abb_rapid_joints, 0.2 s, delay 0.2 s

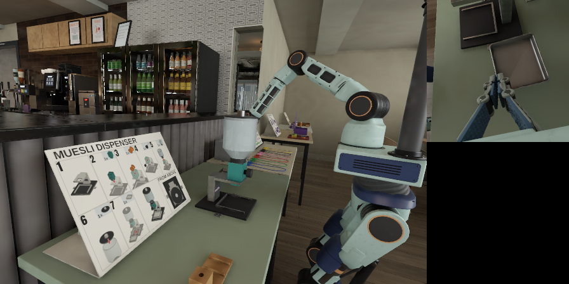R joints 26 53 21 101 19 44 -131, 484 57 81, -12 52 -85, 97 24 1, 2. Torso joints 393. Base. Camera 82 965 383, 52 -83 -17, -84 -54 5
MoveAbsJ [26.1,52.8,20.5,101.1,18.9,43.5,-131.0], vmax, fine, tool0;
g_MoveTo 1.8;
Set_torso [392.5];
Set_base [0.0,0.0,0.0];

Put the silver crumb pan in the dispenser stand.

MoveAbsJ [34.9,46.7,25.6,121.7,21.9,32.4,-136.7], vmax, fine, tool0;
g_MoveTo 0.0;
Set_base [-0.1,-0.1,0.0];
